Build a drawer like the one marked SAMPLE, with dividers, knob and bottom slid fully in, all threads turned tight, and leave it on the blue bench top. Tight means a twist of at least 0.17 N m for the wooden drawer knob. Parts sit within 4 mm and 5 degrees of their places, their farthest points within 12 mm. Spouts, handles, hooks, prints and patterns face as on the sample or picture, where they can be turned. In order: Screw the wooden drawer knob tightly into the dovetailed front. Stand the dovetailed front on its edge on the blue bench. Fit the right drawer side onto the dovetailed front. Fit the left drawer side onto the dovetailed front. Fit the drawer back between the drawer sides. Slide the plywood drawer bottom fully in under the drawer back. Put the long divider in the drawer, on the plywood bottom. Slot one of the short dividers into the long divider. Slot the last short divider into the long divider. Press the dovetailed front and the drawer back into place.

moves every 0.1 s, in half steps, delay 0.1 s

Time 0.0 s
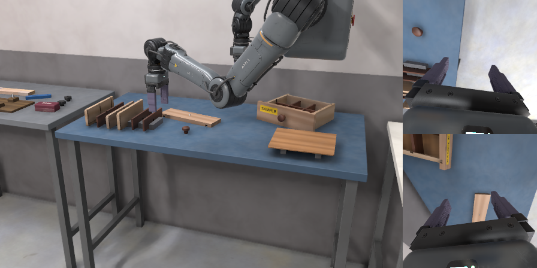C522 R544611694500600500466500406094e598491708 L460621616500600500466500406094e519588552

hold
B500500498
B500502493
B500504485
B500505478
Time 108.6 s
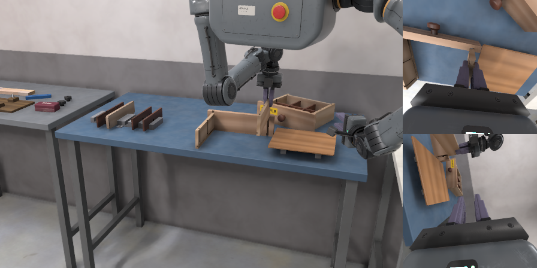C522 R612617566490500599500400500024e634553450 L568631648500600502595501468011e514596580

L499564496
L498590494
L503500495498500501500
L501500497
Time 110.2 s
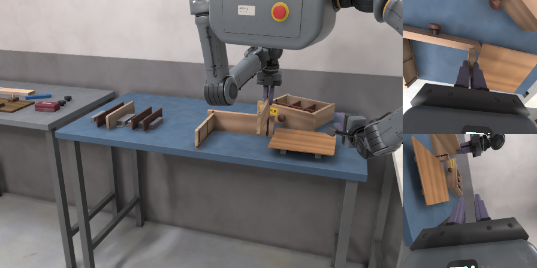C522 R612617566490500599500400500024e634553450 L568629648500600501595500468011e516596579

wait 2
L499504498498502501500
L499508496498504501500
L501510496
L499516498
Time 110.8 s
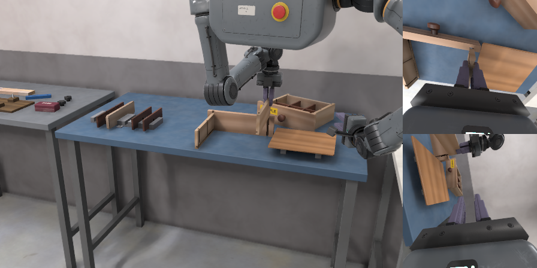C522 R612617566490500600500400500024e634553450 L568631647500600501594500466011e515596579

L500526500
L501534502
L500550500
L499566498
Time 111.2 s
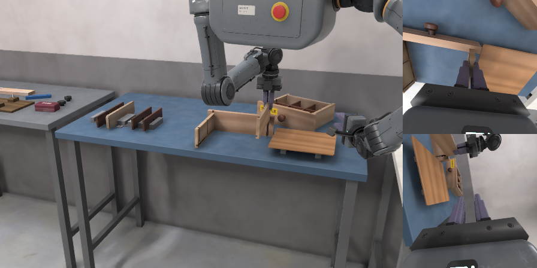C522 R612617566490500599500400500024e634553450 L568636648500600501594501466011e512596580

L499574498
L500572500
L500562500
L500554500
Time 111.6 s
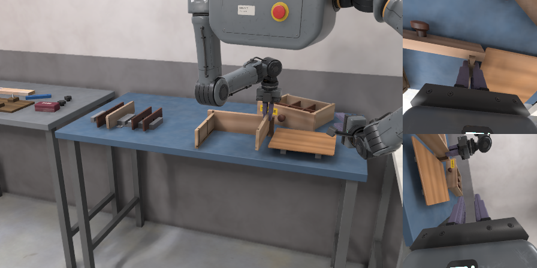C522 R612617566490500600500400500024e634553450 L568648647500600501594501466011e508597583

L500554500
L500552500
L500536500
L496532495
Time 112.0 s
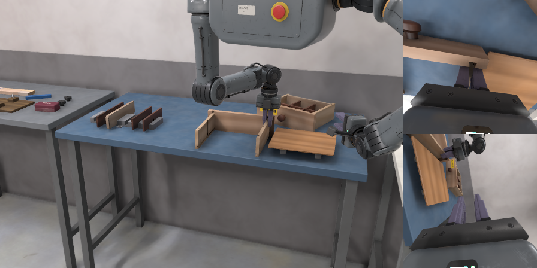C522 R612617566490500600500400500024e634553450 L569653648500600501594500466012e506597585

L496532495498500501500
L496530495
L496518495
L496508495
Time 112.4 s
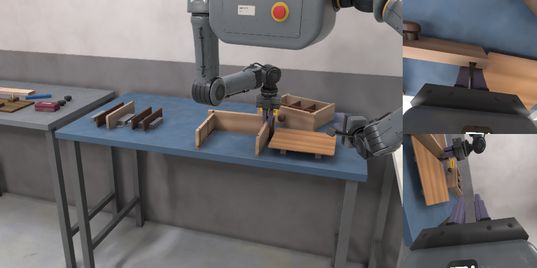C522 R612617566490500600500400500024e634553450 L569653648501600501594500466011e506597585

L496504495
hold
hold
L499504496
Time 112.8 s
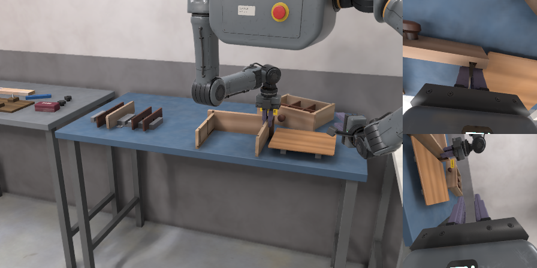C522 R612617566490500599500400500024e634553450 L568653648501600501594500466011e506597585

hold
hold
L499504496498500501522
hold
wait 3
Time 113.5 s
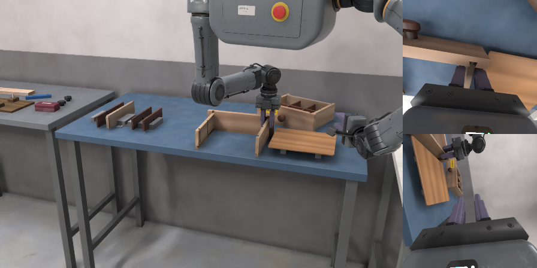C522 R612617566490500599500400500024e634553450 L568654647500600501594500466033e506597584

hold
L500494500
L500486500500498500500
L498472501500494500500
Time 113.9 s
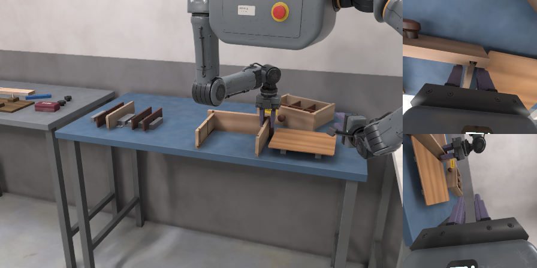C522 R612617566490500600500400500024e634553450 L568652647500600500594500467033e507597584

L494458502500490500500
L488456502500486500500
L478462505498478501500
L467472509499472503500
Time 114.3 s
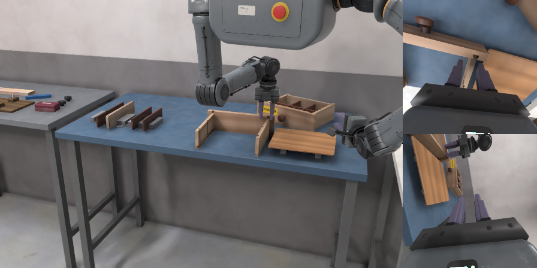C522 R612617566490500599500400500024e634553450 L565643648501600500598499478033e510596580

L460486513501466502500
L452496515500464500500
L450498514500462500500
L452498513501462502500e477498493
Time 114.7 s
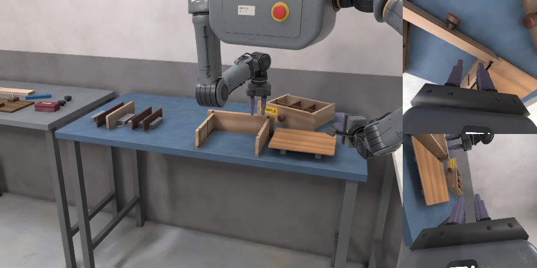C522 R612617566490500599500400500024e634553450 L555641651500600500600500506033e508596577

L451500516501464502500
L449500517500464500500
L450498514500462500500
L450498514501462502500
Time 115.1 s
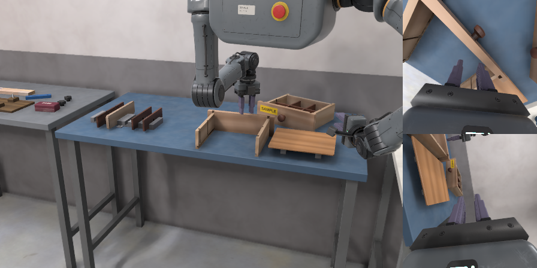C522 R612617566490500599500400500024e634553450 L544640655500600500594500534033e505596575

L447498517501462502500
L447500517501462502500
L446500515500464500500
L444498516502464499500
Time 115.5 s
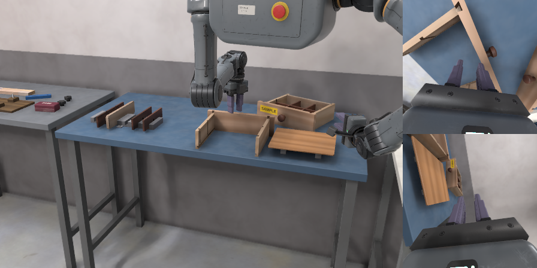C522 R612617566490500599500400500024e634553450 L532640658499600500580501560033e504596573

L445498518503462501500
L445500518501462502500
L443500518500464500500
L441498519500464500500
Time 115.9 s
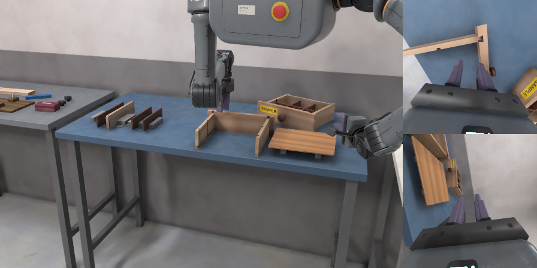C522 R612617566490500599500400500024e634553450 L519640662499600500559500581033e504596574

L441498519501462502500
L439498520501462502500
L437500520500464500500
L437500520500462500500
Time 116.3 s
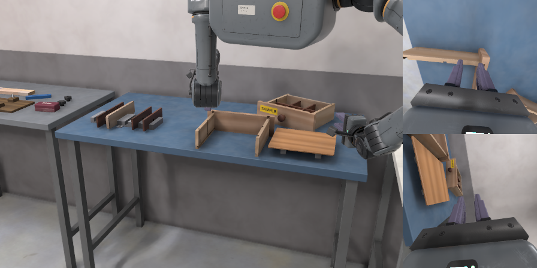C522 R612617566490500599500400500024e634553450 L506640667499600500533500594033e504596577

L437500520501462502500
L433500522501464502500
L431500522500464500500
L432498524502462499500
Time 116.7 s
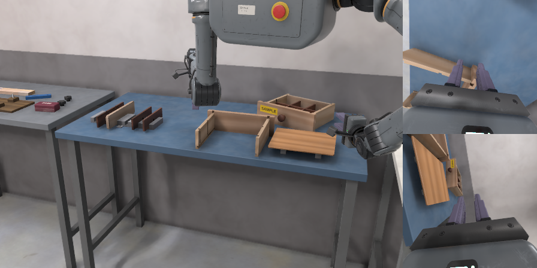C522 R612617566490500599500400500024e634553450 L491640672499600500505500600033e503597583

L430500525503462501500
L426500524501462502500
L424500525500462500500
L423498527500464500500
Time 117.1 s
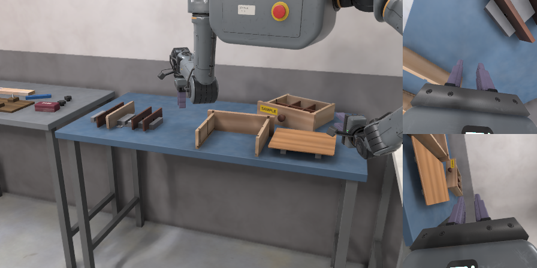C522 R612617566490500599500400500024e634553450 L475640677499600500475500597033e500597591

L421500528501464502500
R500506500 L419500528501462502500
R499518503 L415500530500462500500
R499538509 L411500531502464499500
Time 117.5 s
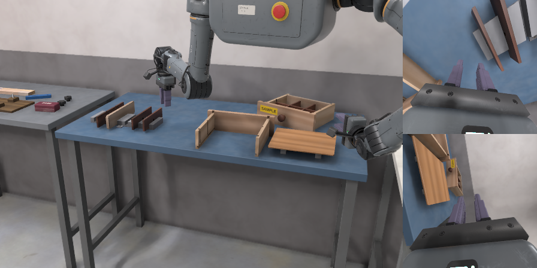C522 R612619566490500600500400500024e633554451 L456640684499600500448500585033e494595602

R498560513 L407500532503464501500
R499580515 L405502533500462500500
R498596520 L402502536500462500500
R497602522 L399500539501466502500
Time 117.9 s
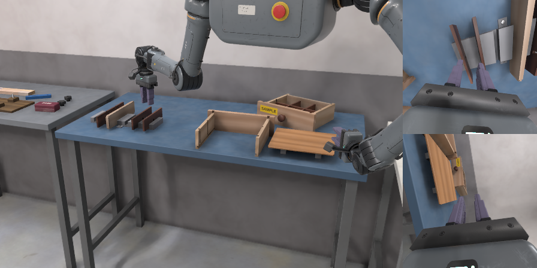C522 R612636569490500600500400500024e627566458 L435640691500600500426500567033e484589616

R499600521 L398500537500468500500
R498586526 L404504533500468500500
R497566535 L415512530500470500500
R498544539 L434518523500474500500
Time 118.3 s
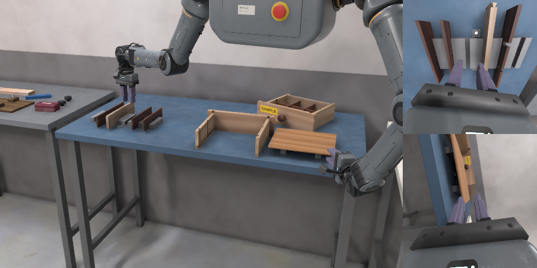C522 R611655576490500599500400500024e621580471 L414642699500600500412500547033e471577631

R498522539 L455524517501478502500
R496508533 L476526510501484502500e483464531
R499502521 L492522502500490500500e493478517
R500500513 L500514500500494500500e499494504
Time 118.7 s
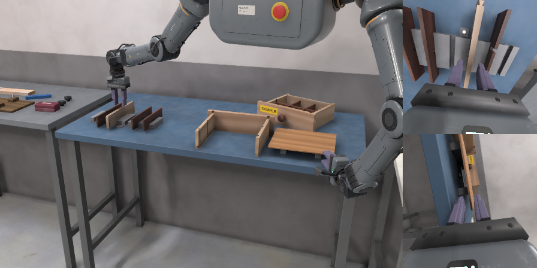C522 R611658583490500599500400500024e620584476 L407647702500600500406500535033e466568638

Le503500501
R500500500
hold
hold
R500500506 L500508500
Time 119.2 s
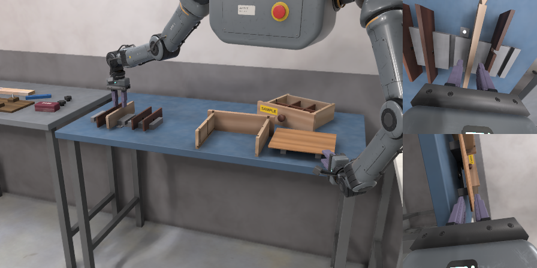C522 R610658583490500599500400500024e620584476 L407647702500600500406500534033e466568638

R498500513 L501516502
R497500524 L501526504
R497500530 L499532503501502502500
R498500528 L499528503
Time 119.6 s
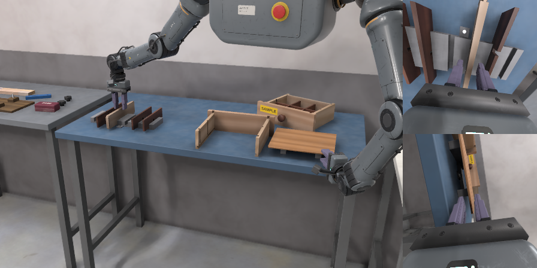C522 R610658587490500600500400500024e619585479 L407652702500600500406500534033e464565640

R499500517 L501520502
hold
L500502500
R500500500
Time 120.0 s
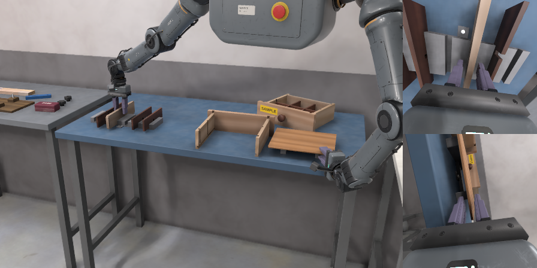C522 R610658591490500600500400500024e619586480 L407655702499600500406499534033e462562641

R500500500500498500476 L500500500500500500467
hold
R500500500
hold
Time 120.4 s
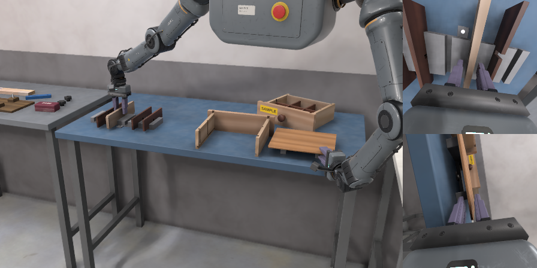C522 R610658591489500599500400500018e620586480 L407656702499600500406499535033e462562641

hold
hold
hold
hold
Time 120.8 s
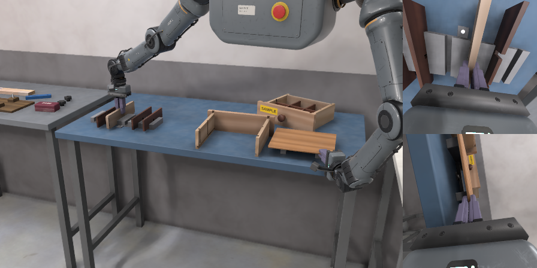C522 R610658591489500599500400500005e620586480 L407656702499600500406499534011e462562641

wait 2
R499496498 L500490500
R498492492 L500478500
R492490475 L500460500
R485488459 L502442499
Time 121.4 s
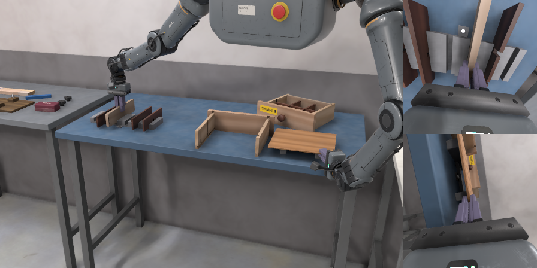C522 R609656588489501599500400501005e620585478 L407650702499600500406499535011e465567639

R473490437e493478465 L510432497
R468492420e492474461 L521432493500500500500
R464496409e486472458 L544444488501502502500
R463496405e481474460 L565462481503506503500
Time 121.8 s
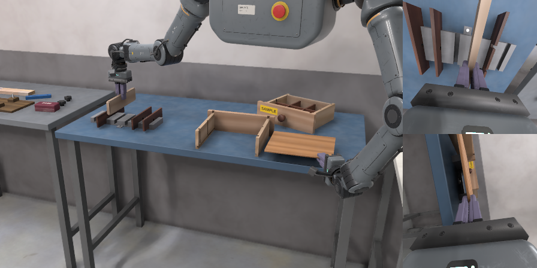C522 R602655571489501599500400501005e618579469 L412636701498600501406498535011e471576632

R464498402e479474462 L586478474503508503500
R462500401e479476467 L597486469503510503500
R462498403e480478471 L600492466501514502500
R461498405 L601494461501516502500
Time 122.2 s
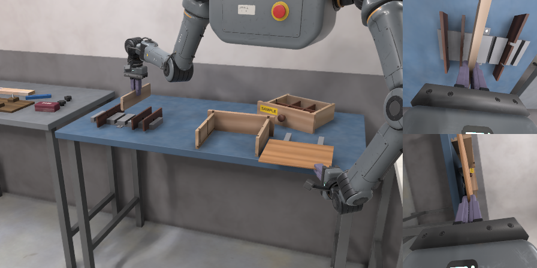C522 R594655549489501599500400501005e614572460 L433632694496600504410495542011e481588616

R456500415 L600494457501518502500
R449502428 L597496454501520502500
R437504455 L593496451501524502500
R426508484503500501500 L594498446499526503500e513514422
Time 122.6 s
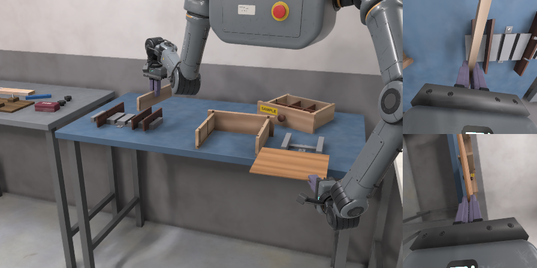C522 R582655533489501599500400501005e607570457 L455630683495600506418492556011e487594599

R413510511 L591498443499528503500e506508422
R404512529 L588500442498532501500
R402512536 L587502438496534501500
R402512536 L586502434496534501500
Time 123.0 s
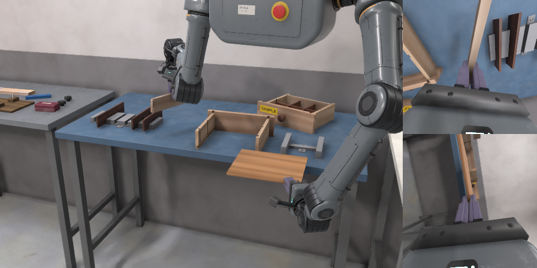C522 R562658538489500599500400500005e596575464 L475630670494600506433492574011e489595581

R402512534 L581504432496536501500
R402512534503498501500 L577506433496538501500
R407512536 L573506432497536499500
R415512536 L569504434497536499500e490480436
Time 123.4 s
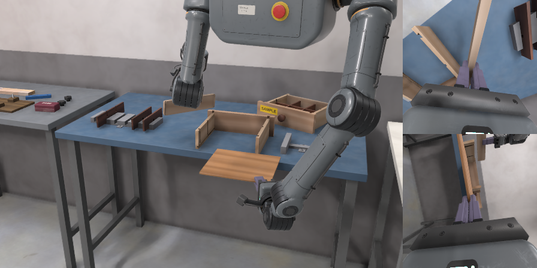C522 R540661546489500599500400500005e583580476 L492630655495600505456493590011e489592564

R424510533 L567506434496538499500
R436508531 L563506434496538499500
R456506527 L561506434496538499500
R476504523 L557508435496538499500
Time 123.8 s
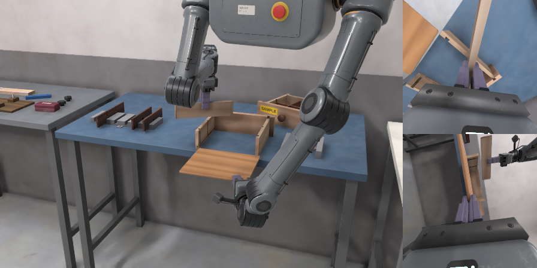C522 R526663553489500599500400500005e572583489 L507632640496600504484496599011e483586552

R488502514 L553508437497536497500
R499500509 L552508435497536497500
L551508435495538497500
R500498500503500501500 L546508441497536497500
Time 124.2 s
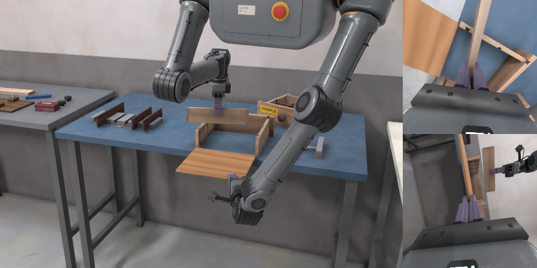C522 R525664555488500599500400500005e571584492 L518633625498600502513499599011e475580545

L538510450497530497500
L527512460497524499500
L517510475497516499500
L507508489500508500500
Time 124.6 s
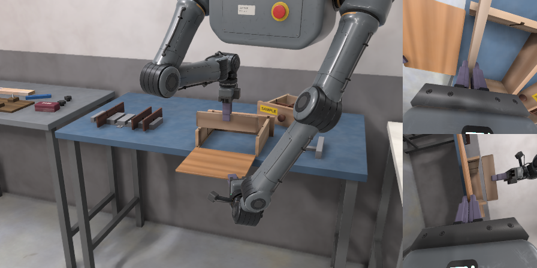C522 R524664555489500599500400500005e571584492 L525635616500600500531500595011e468577545

L503504497500504500500
R500500500503500501500
hold
hold
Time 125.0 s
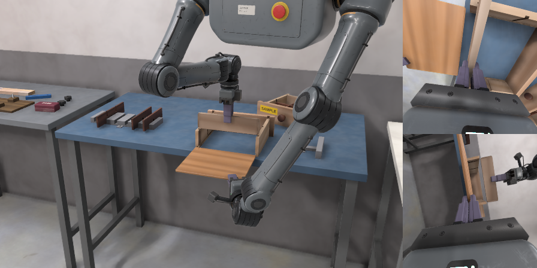C522 R524664555489499599501400499005e571584493 L525636616500600500533500594011e468577546

hold
L500500500
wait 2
L500500500499500498500
L500498500498500494500
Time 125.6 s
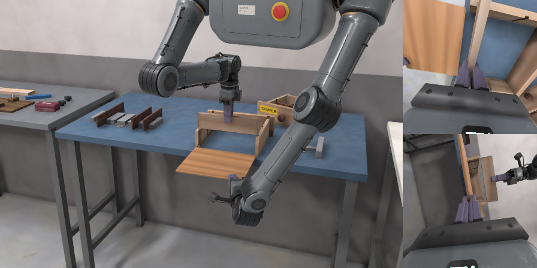C522 R524664555489499599501400499005e571584493 L525636616500600500533500594011e469577545

L502500499498498494500
L502504499498498494500
L498508501
L499510498
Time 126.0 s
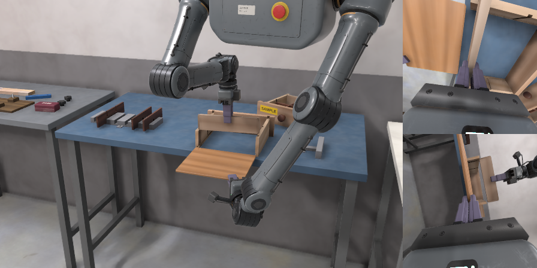C522 R524664555489499599500400499005e571584493 L526637616505600498532500595011e477576538

L496508501
L496504501
L498502501500500500500
L498502501501500502500
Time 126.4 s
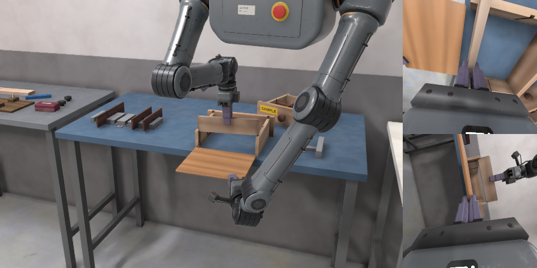C522 R525664555489499599500400499005e571584493 L525638616504600499532500595011e478576538

L500504500502500506500
L500508500502500506500
L500512500501500504500
L504520499
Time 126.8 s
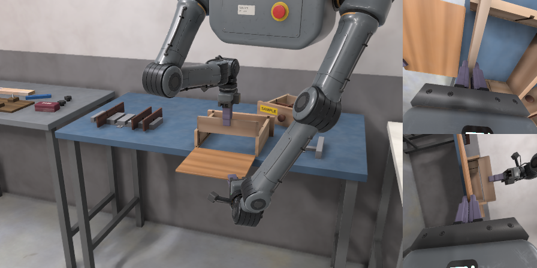C522 R524664555489499599501400499005e571584493 L525640616501600500532500595011e470577544

L502534499
L502546499500500500500
L500548500
L500544500
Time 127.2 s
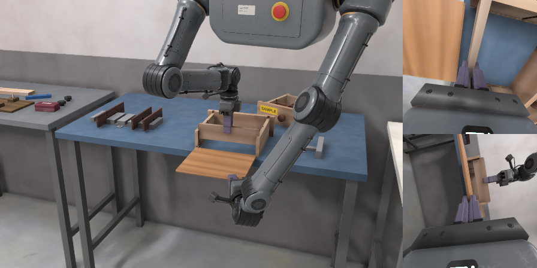C522 R524664555489499599500400499005e571584493 L525649616500600500533500595011e472578544

L500542500
L500538500
L500532500
hold
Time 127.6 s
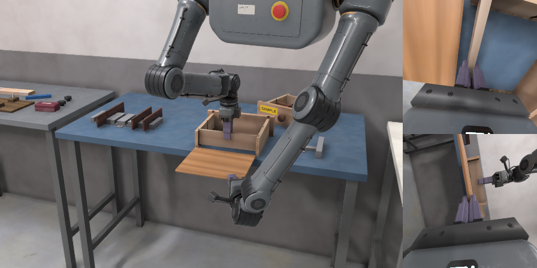C522 R524664555489499599501400499005e571584494 L525653616500600500532500595011e473578545

hold
L498530501
L500518500
L500506500
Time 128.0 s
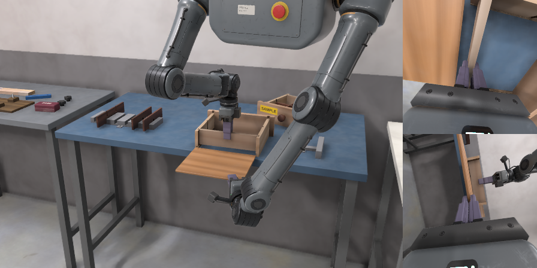C522 R524664555489499599501400499005e571584493 L525653616500600500532500595011e473579544

L500504500
hold
R500496500
hold
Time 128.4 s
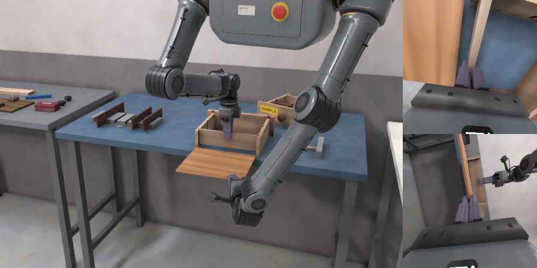C522 R524664555489499599500400499005e571584493 L525653616500600500533500595011e473579544

hold
hold
hold
hold
